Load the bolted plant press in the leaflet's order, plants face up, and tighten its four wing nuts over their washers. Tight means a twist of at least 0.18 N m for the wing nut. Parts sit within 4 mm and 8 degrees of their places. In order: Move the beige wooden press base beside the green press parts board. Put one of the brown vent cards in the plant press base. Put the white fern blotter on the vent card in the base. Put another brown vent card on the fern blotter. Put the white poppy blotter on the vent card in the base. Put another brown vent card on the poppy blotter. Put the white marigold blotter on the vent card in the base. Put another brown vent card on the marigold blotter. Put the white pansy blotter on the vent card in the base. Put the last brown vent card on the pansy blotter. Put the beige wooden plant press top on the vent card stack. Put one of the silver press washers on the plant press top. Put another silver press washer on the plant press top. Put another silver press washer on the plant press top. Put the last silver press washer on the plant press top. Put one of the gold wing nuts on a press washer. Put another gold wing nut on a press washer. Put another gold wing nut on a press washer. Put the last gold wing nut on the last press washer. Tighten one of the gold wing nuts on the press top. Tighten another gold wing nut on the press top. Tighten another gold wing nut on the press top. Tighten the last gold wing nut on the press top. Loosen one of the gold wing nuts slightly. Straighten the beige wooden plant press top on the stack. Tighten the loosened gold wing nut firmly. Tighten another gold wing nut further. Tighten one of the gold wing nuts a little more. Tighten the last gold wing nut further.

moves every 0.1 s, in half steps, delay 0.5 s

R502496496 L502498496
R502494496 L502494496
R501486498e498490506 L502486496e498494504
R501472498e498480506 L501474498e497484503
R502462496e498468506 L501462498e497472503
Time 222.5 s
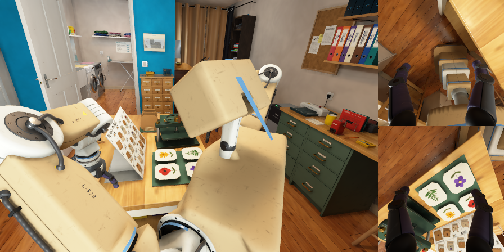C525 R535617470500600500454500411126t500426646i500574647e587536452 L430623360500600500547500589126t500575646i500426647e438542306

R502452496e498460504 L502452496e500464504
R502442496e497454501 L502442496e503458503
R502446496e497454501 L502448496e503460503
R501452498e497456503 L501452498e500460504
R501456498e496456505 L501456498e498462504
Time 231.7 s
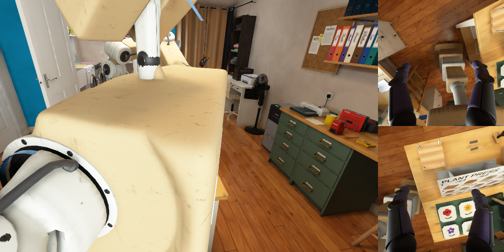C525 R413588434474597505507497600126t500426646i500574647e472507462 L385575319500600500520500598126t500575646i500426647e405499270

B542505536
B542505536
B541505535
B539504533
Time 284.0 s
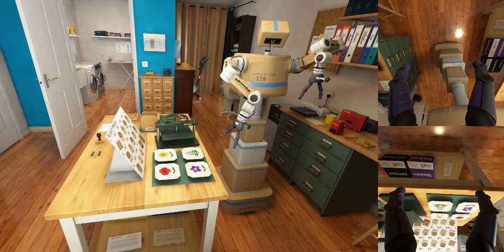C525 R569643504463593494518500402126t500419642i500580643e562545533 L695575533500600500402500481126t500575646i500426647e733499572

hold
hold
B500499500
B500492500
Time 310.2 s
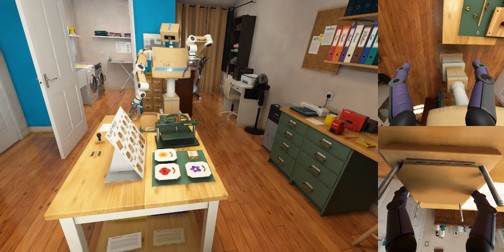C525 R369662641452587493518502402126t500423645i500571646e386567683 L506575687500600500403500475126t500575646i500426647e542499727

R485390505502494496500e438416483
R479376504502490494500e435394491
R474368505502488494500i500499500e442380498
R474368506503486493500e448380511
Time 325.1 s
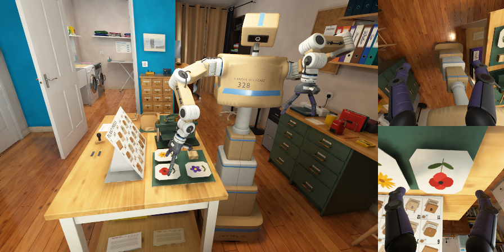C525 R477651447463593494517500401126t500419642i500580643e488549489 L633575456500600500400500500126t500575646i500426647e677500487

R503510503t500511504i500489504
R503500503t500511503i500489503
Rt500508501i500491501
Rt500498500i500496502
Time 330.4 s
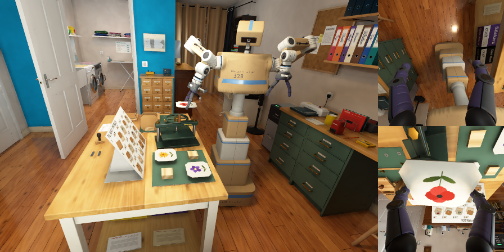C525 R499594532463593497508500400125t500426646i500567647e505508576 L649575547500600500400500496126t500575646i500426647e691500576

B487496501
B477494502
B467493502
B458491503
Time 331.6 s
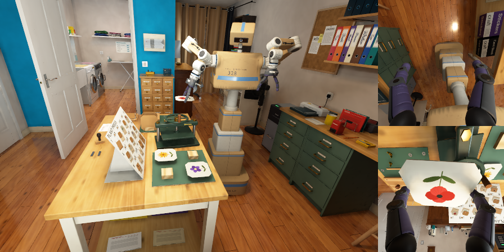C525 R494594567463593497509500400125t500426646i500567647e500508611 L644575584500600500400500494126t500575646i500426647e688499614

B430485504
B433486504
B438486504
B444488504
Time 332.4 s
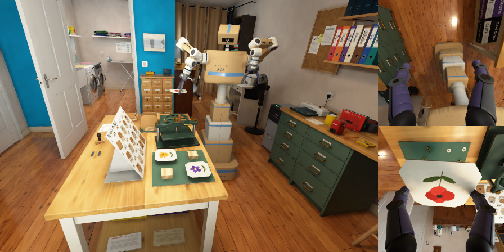C525 R481594620463593496512500401125t500426646i500567647e486508664 L631575641500600500400500491126t500575646i500426647e673500671

B487497501
hold
hold
hold
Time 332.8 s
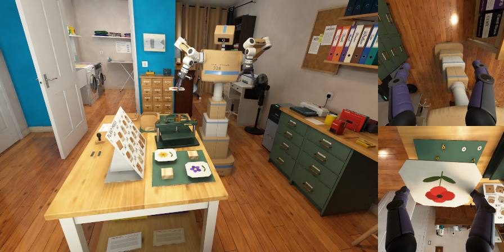C525 R476594638463593495513500401125t500426646i500567647e481508683 L626575660500600500400500490126t500575646i500426647e667500692

hold
hold
hold
hold
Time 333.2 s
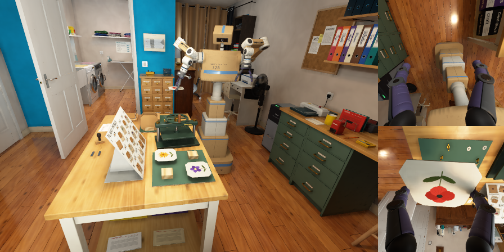C525 R475594642463593495513500401125t500426646i500567647e479508689 L624575664500600500400500490126t500575646i500426647e665500699

hold
hold
B499497500
B498491501
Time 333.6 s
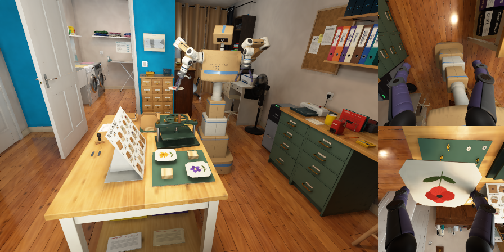C525 R475594642463593495513500401125t500426646i500567647e479508689 L624575664500600500400500490126t500575646i500426647e665500699

B497483501
B496476501
B495469502
B494461503
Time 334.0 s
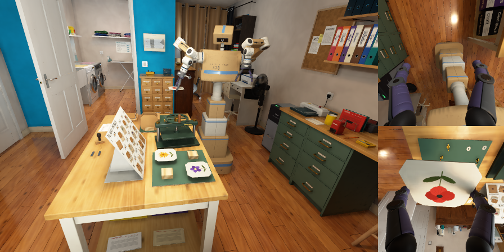C525 R475594642463593495513500401125t500426646i500567647e479508689 L624575664500600500400500490126t500575646i500426647e665500699

B493456503
B491450503
B491446503
B490441503
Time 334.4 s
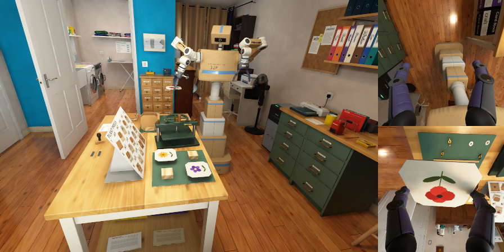C525 R468594642463593495513500401125t500426646i500567647e473508689 L617575665500600500401500490126t500575646i500426647e660500699

B490438504
B489436504
B489434504
B489434504
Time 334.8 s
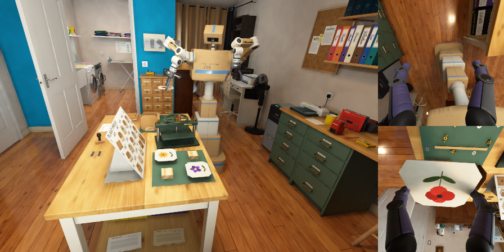C525 R450594642463593495514500401125t500426646i500567647e456508689 L599575666500600500401500489126t500575646i500426647e642500701

B489435504
B489435504
B490439504
B490443503
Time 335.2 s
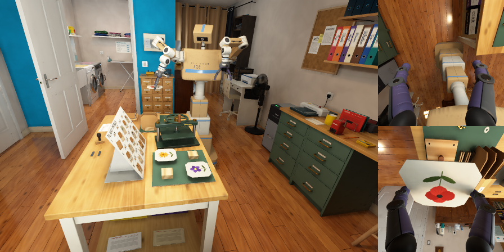C525 R426594643463593495515500401125t500426646i500567647e432508690 L574575668500600500401500488126t500575646i500426647e618500703

B491445503
B492450503
B493455503
B493462502
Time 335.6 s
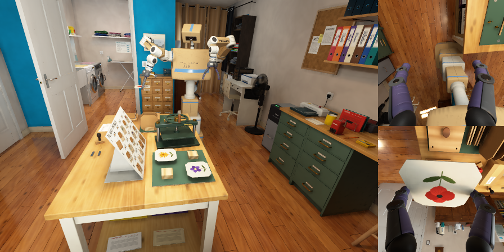C525 R400595643464593494517500401125t500426646i500567647e405508690 L548575670500600500401500487126t500575646i500426647e591500705

B494469502
B496476502
B497483501
B499490500
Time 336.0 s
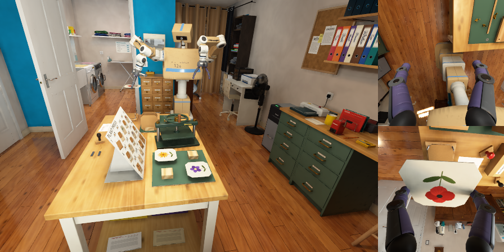C525 R379594642464593494517500402125t500426646i500567647e384508689 L527575671500600500401500486126t500575646i500426647e570500707

hold
hold
hold
hold
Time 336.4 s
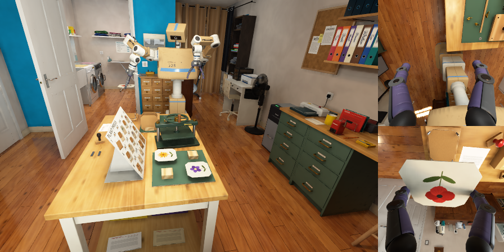C525 R367594642464593493518500402125t500426646i500567647e369508689 L515575672500600500401500485126t500575646i500426647e555500708

hold
hold
hold
hold
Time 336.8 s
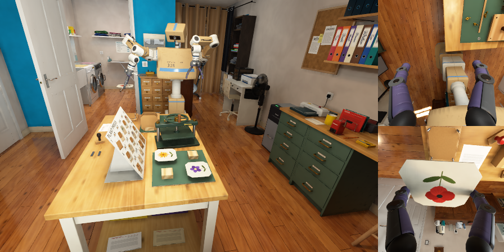C525 R366594642464593494518500402125t500426646i500567647e368508689 L514575671500600500401500485126t500575646i500426647e554500708

R505520504
R505550504
R506586502
R508610501
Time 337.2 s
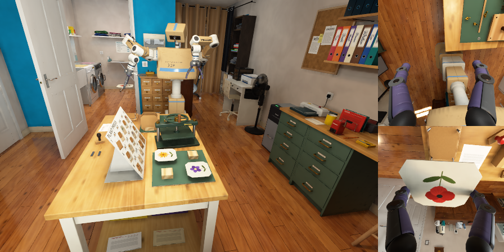C525 R366594642464593494518500402125t500426646i500567647e368508689 L514575671500600500401500485126t500575646i500426647e553500708

R510624502497498501500
R510626502e509600473
R509618504e508606480
R507610505e512598486
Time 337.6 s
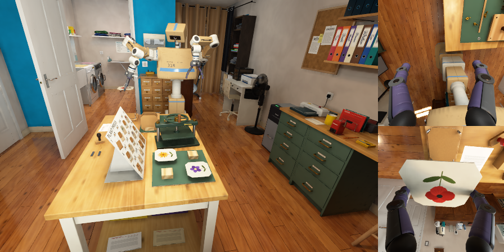C525 R367604642464593494518501402125t500426646i500567647e368514686 L514575672500600500401500485126t500575646i500426647e553500708

R506588502e514580493
R506570502e515566495
R506542502e512542498
R503522503
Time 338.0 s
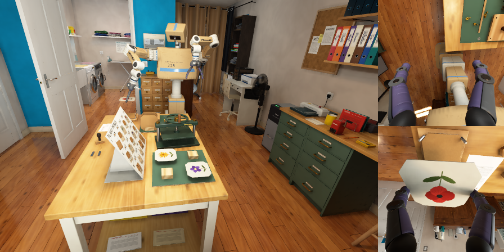C525 R368630642463593494518501402125t500426646i500567647e370532681 L514575671500600500401500485126t500575646i500426647e554499708

R503506503
hold
R501496503
hold
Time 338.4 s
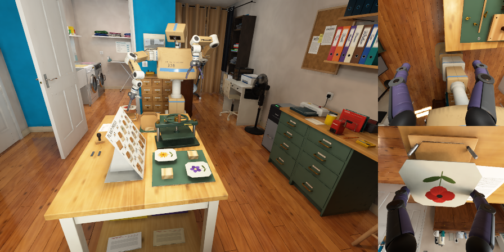C525 R369645642463593493518500402125t500426646i500567647e372543680 L514575671500600500401500485126t500575646i500426647e554500708

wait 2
R502500501502500501500
R503506499506500502500
R503512499
R503520499504500502500
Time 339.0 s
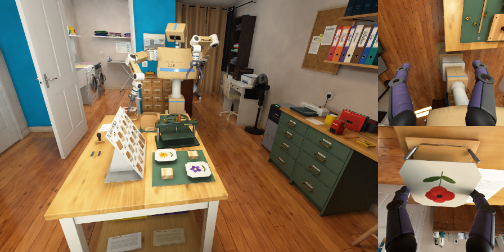C525 R369647642463593493519500402125t500426646i500567647e372546680 L514575671500600500401500485126t500575646i500426647e554499708

R501530503e520538499
R501540503
R500546504
R501544503t500510503i500487502
R503530503t500503501i500496501
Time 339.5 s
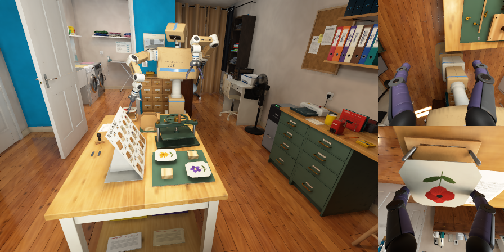C525 R369648641462593495519502402125t500426646i500567647e375548679 L514575671500600500401500485126t500575646i500426647e554499708

R503516503t500499500i500501500
R500504504t500497499i500503501
R500498504t500495498i500504501
R501492503t500491494i500512496
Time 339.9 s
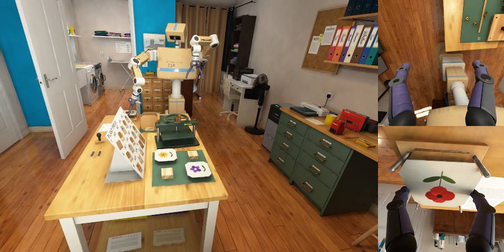C525 R369658641462593496518504402125t500426646i500567646e380557680 L514575671500600500401500485126t500575646i500426647e553499708

R502486501t500495497i500513495
R503468499499502497500t500499499i500508496
R509450495496506494500i500501499
R524440479486520481500
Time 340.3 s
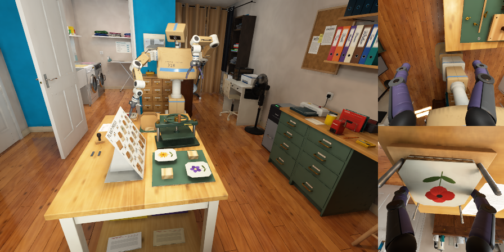C525 R369662641462592496518504402126t500424645i500570646e381559680 L514575671500600500401500485126t500575646i500426647e554499708

R539442464478532469500
R550452458471540460500
R558462459468546457500
R560470464467548454500
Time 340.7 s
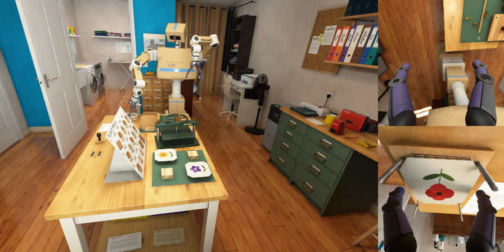C525 R369658640463593496518503402126t500418642i500582642e378555680 L514575671500600500401500485126t500575646i500426647e553500708

R562478469465548453500
R564482470463548453500
R567486473464548451500
R569488474464548451500
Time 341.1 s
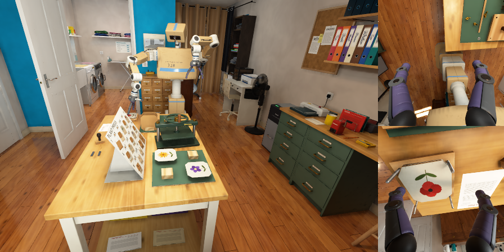C525 R376649634479597488498488401126t500418642i500581643e370550682 L514575671500600500401500485126t500575646i500426647e553499708

R571494475463548453500
R573498476465548453500e493566532
R574500476463548453500e505586535
R573502474463548453500e523600538
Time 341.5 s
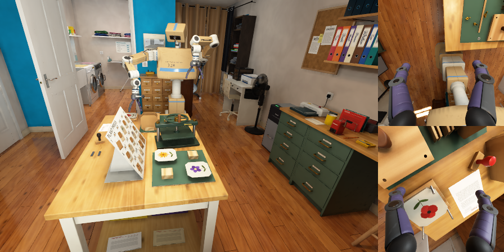C525 R389644626503595468459472413126t500419642i500581643e360552688 L514575671500600500401500485126t500575646i500426647e554500708

R570506472464546455500e544606535
R561510473470540462500e561600531
R550512477475534470500e569586526
R538512481480524479500e564564518
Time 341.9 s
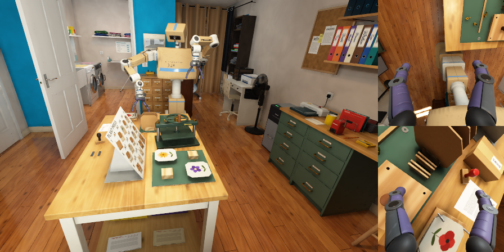C525 R406643618517578440421475445126t500419642i500581643e356565696 L514575671500600500401500485126t500575646i500426647e554500708

R526510489486516486500e550542510
R515506495492508494500e532526507
Re519516506
hold
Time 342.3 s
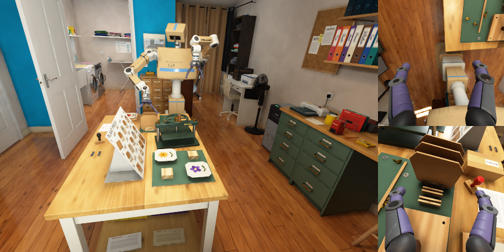C525 R418644611516558420403493475126t500419642i500581643e366584702 L514575671500600500401500485126t500575646i500426647e554500708

R501496503498500499500
hold
hold
R502506490e520508498
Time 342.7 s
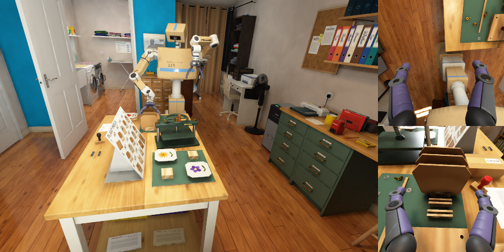C525 R423645608513551415401500485126t500419642i500581643e372590703 L514575671500600500401500485126t500575646i500426647e553500708

R503516477e536514495
R507524468499500497500
R505524466
R506518470498500499500
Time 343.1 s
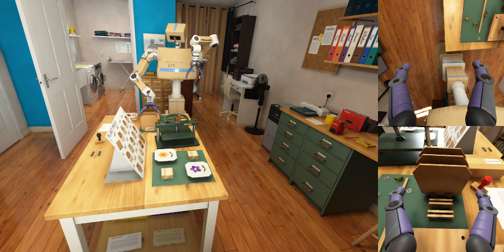C525 R423645608513550414401500485126t500419642i500581643e372590704 L514575671500600500401500485126t500575646i500426647e553500708

R504512480t500507504i500494504
R504504491t500513504i500488504
Ri500487503
Rt500507501
